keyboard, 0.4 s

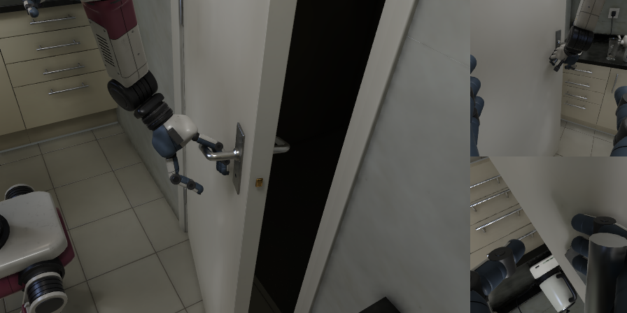R -19 581 626, 65 71 -27, 73 -48 49, 45, tips 0 -33 145, 23 30 146, 0 30 146, -23 31 146. L -387 365 977, 80 7 -60, -60 9 -79, 126, tips 0 76 145, 23 -74 147, 0 -74 147, -23 -74 147. Camera 1517, 4 64 77, 100 -6 0

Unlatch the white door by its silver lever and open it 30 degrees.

R> a84 r8 w7 i11 e8 j4 x1 middle 0 0 1
